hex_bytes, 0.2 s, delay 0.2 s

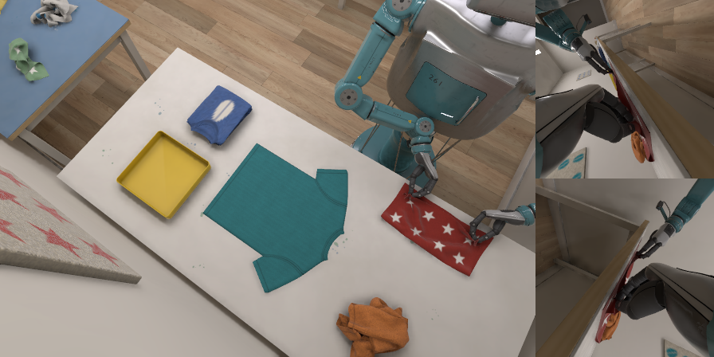R 452 1174 373, -57 40 -72, 78 -3 -63, 0, tips 16 43 123, 21 57 125, 4 55 124. L 639 1173 212, -56 40 -72, 80 4 -60, 4, tips 16 -39 123, 22 -58 125, 4 -58 125. Base. Camera 1196, -4 94 35, 100 5 0

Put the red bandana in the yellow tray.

80F7EB7E0800800800BFC80279180080386A7FD80086480280A8107E9800800800BBA80E85C7FC8017A77FD7FF79A7FE800800800
